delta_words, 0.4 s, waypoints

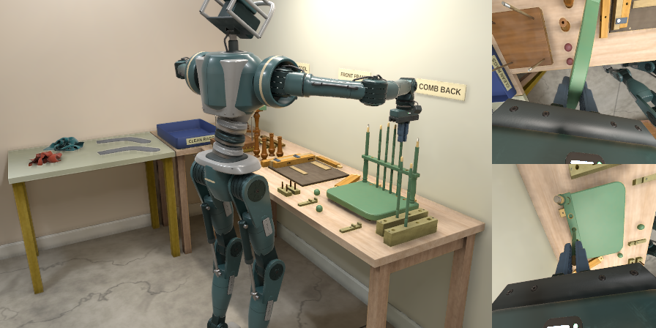R 606 478 1719, 0 100 -1, -90 -1 -44, 8. L -59 421 2376, 1 100 0, 14 0 -99, 19. Base. Camera 765, -1 31 95, 100 3 0

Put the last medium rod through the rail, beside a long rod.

R down 10 near 1 tipaway 0 close 8 L right 1 close 19 B500500500
